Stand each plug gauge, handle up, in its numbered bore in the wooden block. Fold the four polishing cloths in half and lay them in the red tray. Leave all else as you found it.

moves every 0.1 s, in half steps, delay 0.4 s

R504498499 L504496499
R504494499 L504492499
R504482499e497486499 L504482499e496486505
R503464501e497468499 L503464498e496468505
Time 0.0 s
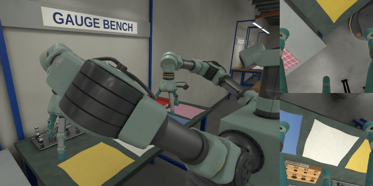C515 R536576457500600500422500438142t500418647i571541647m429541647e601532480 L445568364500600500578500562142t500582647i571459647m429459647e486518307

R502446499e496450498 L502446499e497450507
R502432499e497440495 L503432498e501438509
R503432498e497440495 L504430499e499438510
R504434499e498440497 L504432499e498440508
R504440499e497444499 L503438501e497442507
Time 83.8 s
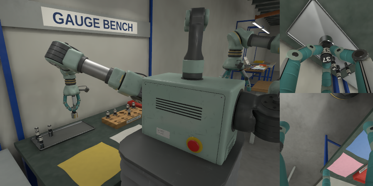C515 R616549457500600500425500566142t500418647i571541647m429541647e650505398 L401589486500600500555500416015t500516646i514492646m486493646e420507420

L601496592e523502593
L601496592e524510594
L601496592
L598496591
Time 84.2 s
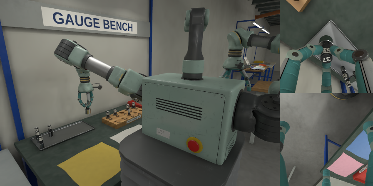C515 R616549457500600500425500566142t500418647i571541647m429541647e650505398 L415588500500600500555500416015t500516646i514492646m486493646e422505434

L598496591
L598494591
L601494592
L600494590
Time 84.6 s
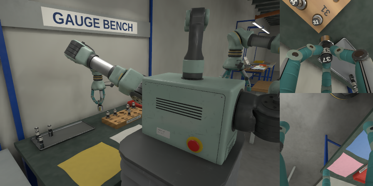C515 R616549457500600500425500566142t500418647i571541647m429541647e650505397 L433588517500600500555500416015t500516646i514492646m486493646e426505449

L594496584e542558592
L584498576e541562583
L565510558e532560567
L546524541e527552552
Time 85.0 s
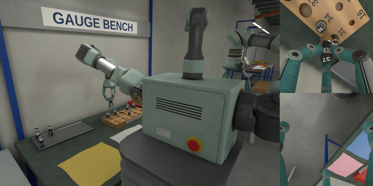C515 R616549457500600500425500566142t500418647i571541647m429541647e650505397 L449588532500600499555500416015t500516646i514492646m486493646e432508464

L526538521
L513546508
L503550501
L501552497
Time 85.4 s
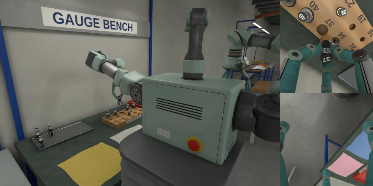C515 R616549457500600500425500566142t500418647i571541647m429541647e650505397 L463590545500600499555499416015t500516646i514492646m486493646e439517478

L499544496
L501534494
L501516494m528515480
hold
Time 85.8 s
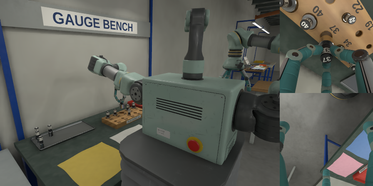C515 R616549457500600500425500566142t500418647i571541647m429541647e650505397 L465596547500600500555500416015t500516646i514492646m486493646e440523482

hold
hold
hold
hold
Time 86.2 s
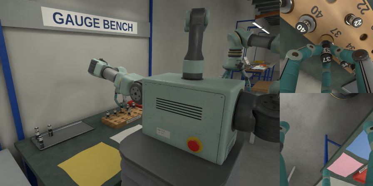C515 R616549457500600500425500566142t500418647i571541647m429541647e650505397 L465603548500600500555500416015t500516646i514492646m486493646e440527483

L498494494
L499494491
hold
hold
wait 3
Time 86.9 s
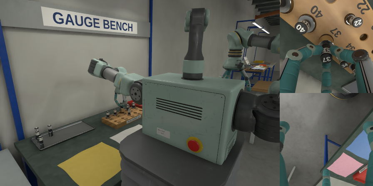C515 R616549457500600500425500566142t500418647i571541647m429541647e650505397 L465604547500600500555500416015t500516646i514492646m486492646e440527483

L499496496501500502500
L499498496499500503500
L499498496
L499500496498500504500
hold
L499500496501500504500
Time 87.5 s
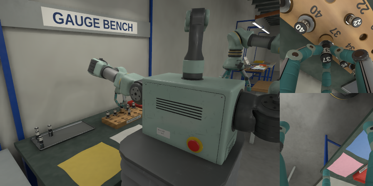C515 R616549457500600500425500566142t500418647i571541647m429541647e650505397 L465604547500600500555500416015t500516646i514492646m486492646e440527483

L498500497501500504500
L499502496
L498502494
L498504494
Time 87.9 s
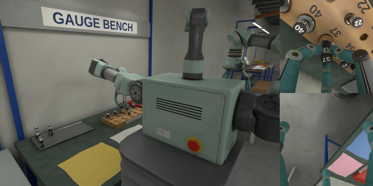C515 R616549457500600500425500566142t500418647i571541647m429541647e650505397 L465605547498600499555500416015t500516646i514492646m486492646e441528484

L498504494
L499504496
L499502496
hold
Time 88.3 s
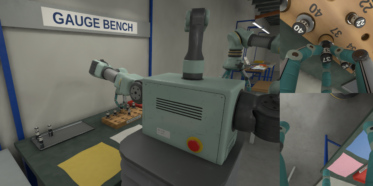C515 R616549457500600500425500566142t500418647i571541647m429541647e650505397 L465606547496600499555501416015t500516646i514492646m486492646e441529484

hold
hold
hold
L500498493
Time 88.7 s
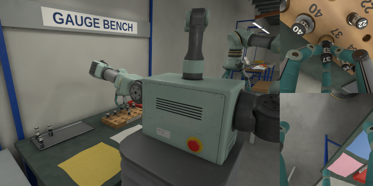C515 R616549457500600500425500566142t500418647i571541647m429541647e650505397 L465607548496600499555501416015t500516646i514492646m486492646e441530484

L500502493
L500506493
L498510494
L498510494
L498512494
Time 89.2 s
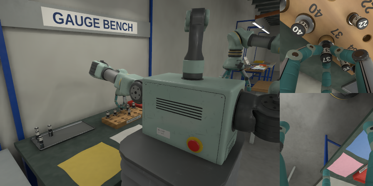C515 R616549457500600500425500566142t500418647i571541647m429541647e650505397 L465607548496600499555501416015t500516646i514492646m486492646e441530484

L498510494
L498508494
hold
hold
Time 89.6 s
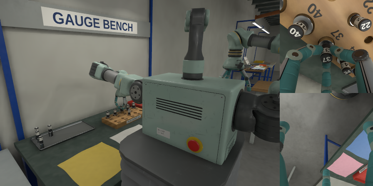C515 R616549457500600500425500566142t500418647i571541647m429541647e650505397 L465610548496600499555501416015t500516646i514492646m486492646e441532485

hold
L500498493t500489495i485507492m515508492
Lt500501500i499500500m501500500
Lt500502500i501499500m499499500
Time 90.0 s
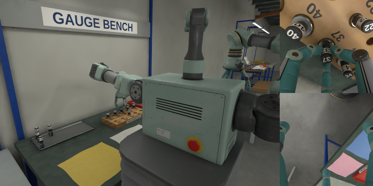C515 R616549457500600500425500566142t500418647i571541647m429541647e650505397 L465612548496600499555501416015t500516646i514492646m486492646e441533485

Lt500503500i502499500m498499500
L498498494t500503500i503499500m497499500
Lt500508500i507496500m492496499
Li507496500m492495499
Lm495496500
hold
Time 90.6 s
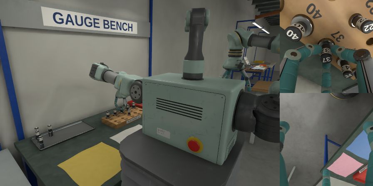C515 R616549457500600500425500566142t500418647i571541647m429541647e650505397 L465612547496600499555501416020t500518646i516491646m484491647e441533485

hold
Lt500501501
hold
hold
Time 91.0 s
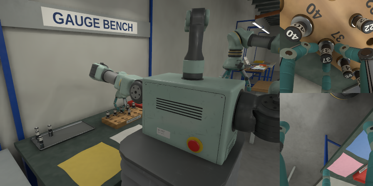C515 R616549457500600500425500566142t500418647i571541647m429541647e650505397 L465612548496600499555501416037t500526646i523487646m477486647e441534485

L498488494t500498499i498501499m503502499
L498476494t500493497i491505496m510506496
L498454494t500497499i498501499m503502499
L497434492t500493498i492504497m508505497
L485418481t500502502i503498503m496498502
L467412469t500499500i498501500m503502499
L438432450t500504501i504498502m495497502
L417458435t500502501
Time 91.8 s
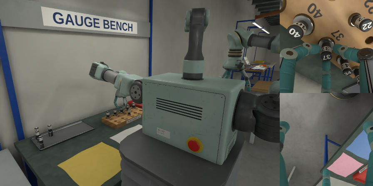C515 R616549457500600500425500566142t500418647i571541647m429541647e650505397 L465610548496600499555501416028t500523645i519489644m482489645e441531485

L398484421499500498500
L388494413t500501501i502499501
L383498409
L382498408
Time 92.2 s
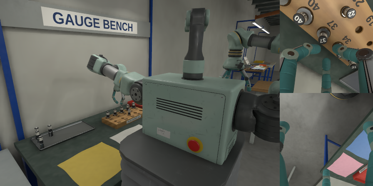C515 R616549457500600500425500566142t500418647i571541647m429541647e650505397 L461597544496600499555502416026t500522645i518490645m483490645e439520480

L382498408499500498500
L382496408e461490418
L382496408501500497500
L381498411
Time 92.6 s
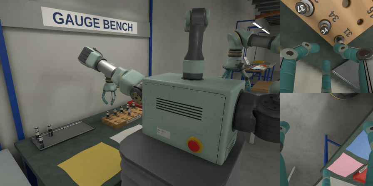C515 R616549457500600500425500566142t500418647i571541647m429541647e650505397 L444596532497600499555501416032t500524647i521488646m479488646e433511467

L381498411
L381498411
L383496409
L382496408500498500500
